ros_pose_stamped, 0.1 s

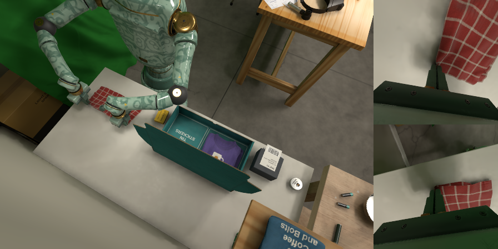R 525 -152 802, 0 0 -100, -100 1 0, 2. L 529 111 802, 0 0 -100, -100 0 0, 2. Base. Camera 792 599 1864, -36 -17 -92, -46 89 2
right_pose: {position: {x: 0.5253, y: -0.1517, z: 0.8022}, orientation: {x: 0.703, y: -0.711, z: 0.000, w: 0.002}}
right_gripper: {position: 0.0018}
left_pose: {position: {x: 0.5295, y: 0.1112, z: 0.8019}, orientation: {x: 0.706, y: -0.708, z: 0.001, w: 0.000}}
left_gripper: {position: 0.0018}
base: {forward: 0.0000, left: 0.0000, turn_left: 0.000}

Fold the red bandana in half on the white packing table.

right_pose: {position: {x: 0.5258, y: -0.1516, z: 0.8026}, orientation: {x: 0.703, y: -0.711, z: 0.002, w: 0.006}}
right_gripper: {position: 0.0168}
left_pose: {position: {x: 0.5294, y: 0.1113, z: 0.8020}, orientation: {x: 0.707, y: -0.708, z: 0.001, w: 0.001}}
left_gripper: {position: 0.0168}
